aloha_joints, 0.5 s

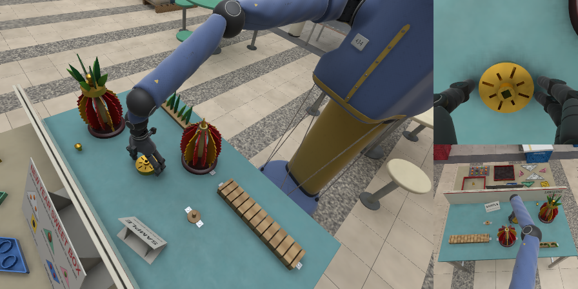R joints 86 6 -123 40 -64 22 4, 1016 -122 25, -1 0 -100, -59 81 0, 109, tips 0 -67 177, 15 65 178, -15 65 178. Torso joints 794. Base. Camera 1059 447 813, -37 -54 -76, -90 42 13
[1.504, 0.103, -2.154, 0.701, -1.115, 0.390, 0.076, 0.72, 0.000, -0.067, 0.177, 0.015, 0.065, 0.178, -0.015, 0.065, 0.178, 0.794, 0.000, 0.000, 0.000]

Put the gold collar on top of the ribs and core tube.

[1.504, 0.102, -2.155, 0.700, -1.115, 0.390, 0.076, 0.55, 0.000, -0.053, 0.177, 0.015, 0.051, 0.178, -0.015, 0.056, 0.178, 0.794, 0.000, 0.000, 0.000]
